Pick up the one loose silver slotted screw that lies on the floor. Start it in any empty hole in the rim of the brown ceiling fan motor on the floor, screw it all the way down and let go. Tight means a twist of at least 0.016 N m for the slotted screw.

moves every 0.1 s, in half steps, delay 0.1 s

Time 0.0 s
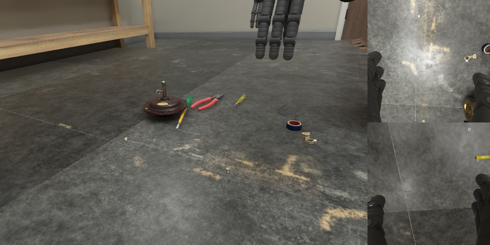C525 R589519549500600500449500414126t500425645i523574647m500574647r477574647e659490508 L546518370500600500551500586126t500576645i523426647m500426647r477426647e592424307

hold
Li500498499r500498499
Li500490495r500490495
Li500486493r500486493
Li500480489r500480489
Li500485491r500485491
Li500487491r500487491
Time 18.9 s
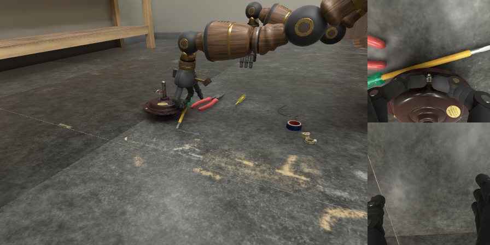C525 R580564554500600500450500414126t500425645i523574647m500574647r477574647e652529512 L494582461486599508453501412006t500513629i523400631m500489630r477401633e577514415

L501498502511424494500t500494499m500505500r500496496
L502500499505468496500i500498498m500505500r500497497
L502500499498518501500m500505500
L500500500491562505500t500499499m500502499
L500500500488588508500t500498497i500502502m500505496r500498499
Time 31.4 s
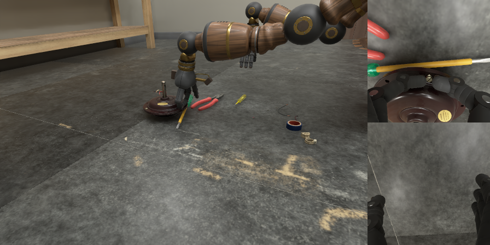C525 R580564554500600500450500414126t500425645i523574647m500574647r477574647e652529512 L494583461487599508473504404007t500514629i523400632m500489631r477401632e576513415

L502500499507450496500t500494499m500505500
L500498500500498500500m500505500
L500500500493546504500t500499499m500502498
L500500500490580507500t500498498i500498498m500505496r500502502
L500500500488594508500t500496496i500502501m500508494r500506505
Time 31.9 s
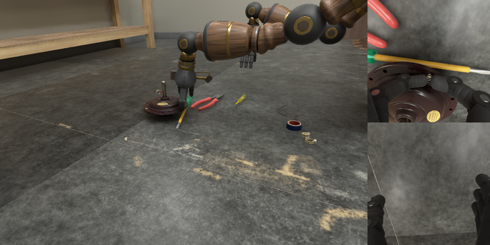C525 R580564554500600500450500414126t500425645i523574647m500574647r477574647e652529512 L494582461486599508488506401003t500512630i523401632m500490632r477398629e576513415

L500500500485598507500t500495496i500505504m500509494
L500500500486598509500i500506505m500509495r500506505
L499498498488584508500t500496498i500502502m500507497
L498498501498514501500t500498499i500498498m500502499r500499500
L498498501509440495500t500501500i500496497m500499500r500497498
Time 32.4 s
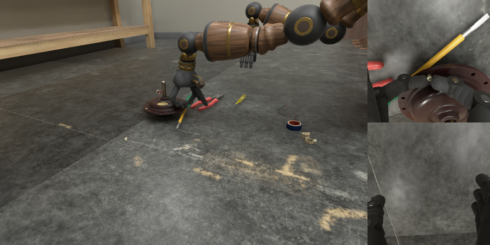C525 R580564554500600500450500414126t500425645i523574647m500574647r477574647e652529512 L494583461486599508415493447003t500512630i523408638m500491630r477404635e577514415

L500498500513408494500t500502500m500497500
L500500500512404492500t500503500
L500500500514404491500t500502500i500496497r500498498
L500498500514404491500t500497499i500493494m500502500r500495496
L502500499509436495500t500494499m500505500
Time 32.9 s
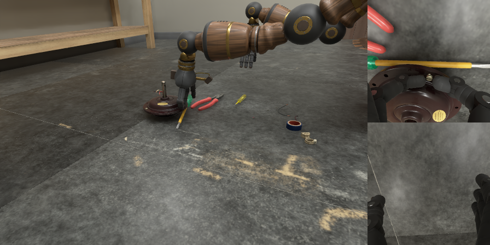C525 R580564554500600500450500414126t500425645i523574647m500574647r477574647e652529512 L494583461486599508476505403008t500514629i523404635m500488631r477402633e576513415

L501498502502484499500
L500500500494532502500t500498500m500502500
L500500500489572506500t500499498m500503497r500501500
L500502500488594508500t500497497i500502501m500507495r500504503
L500500500488598508500t500495496i500505504m500509494r500506505
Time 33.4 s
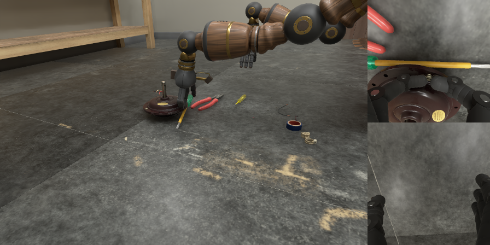C525 R580564554500600500450500414126t500425645i523574647m500574647r477574647e652529512 L494583461486599508467503406003t500512629i523399631m500490631r477399630e576513416

L500500500486598509500t500495497i500507506m500508495r500506505
L500500500486594509500m500507496r500505504
L500500500494538502500t500498499i500499499m500503499r500501500
L500498500507458496500t500501500i500496497m500500501r500496497
L500500500513414494500t500502500m500498500
